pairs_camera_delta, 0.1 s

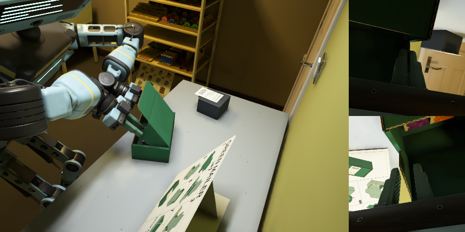R -119 47 856, 70 61 38, 12 -62 78, 22. L -85 -41 1025, 89 41 22, 9 -61 79, 2. Base. Camera 705, 7 -79 -62

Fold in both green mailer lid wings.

R: position x=-20 y=-17 z=-26 rotation rx=+0.2 ry=-7.6 rz=-0.8 | L: position x=+0 y=+1 z=+1 rotation rx=+0.0 ry=-0.3 rz=+0.3 grip=-2 | base forward=+0 left=+0 turn_left=+0.0
